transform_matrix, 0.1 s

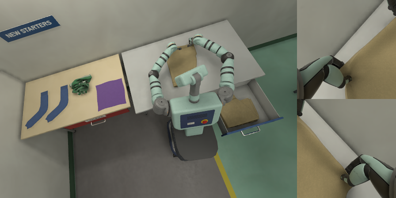R 772 -159 822, 3 0 -100, 100 6 3, 2, tips 12 35 103, 14 50 105, 4 50 104. L 750 48 814, 2 0 -100, -99 -13 -2, 1, tips 11 -35 102, 18 -48 105, 3 -49 105. Base. Camera -198 225 1986, 38 8 -92, -13 -98 -14
right matrix: -0.058 0.998 0.034 0.772 0.998 0.058 -0.002 -0.159 -0.004 0.034 -0.999 0.822; gripper: 0.002; thumb: 0.012 0.035 0.103; index: 0.014 0.050 0.105; middle: 0.004 0.050 0.104
left matrix: 0.126 -0.992 0.015 0.750 -0.992 -0.126 0.004 0.048 -0.002 -0.016 -1.000 0.814; gripper: 0.001; thumb: 0.011 -0.035 0.102; index: 0.018 -0.048 0.105; middle: 0.003 -0.049 0.105
base: 0.000 0.000 0.000

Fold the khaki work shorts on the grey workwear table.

right matrix: -0.058 0.998 0.033 0.772 0.998 0.058 -0.003 -0.158 -0.005 0.032 -0.999 0.823; gripper: 0.000; thumb: 0.016 0.060 0.089; index: 0.016 0.032 0.097; middle: 0.004 0.042 0.100
left matrix: 0.126 -0.992 0.018 0.750 -0.992 -0.126 0.007 0.049 -0.005 -0.018 -1.000 0.811; gripper: 0.000; thumb: 0.016 -0.059 0.090; index: 0.017 -0.029 0.096; middle: 0.004 -0.040 0.101
